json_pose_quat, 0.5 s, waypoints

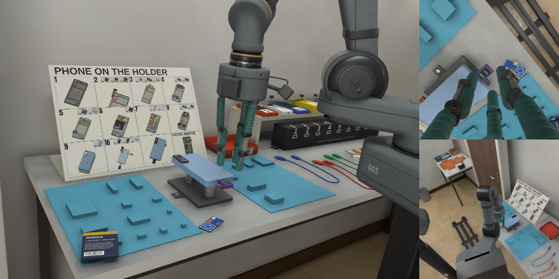R 343 -220 123, 1 -1 -100, -27 96 -1, 33. Base. Camera 647 439 390, -34 -89 -30, -94 32 10
{"arm": {"position": [0.343, -0.220, 0.123], "rotation": [0.004, -0.135, 0.991, -0.004], "gripper": 0.033}, "base": [0.000, 0.000, 0.000]}

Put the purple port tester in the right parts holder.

{"arm": {"position": [0.343, -0.219, 0.069], "rotation": [0.000, -0.134, 0.991, 0.000]}}
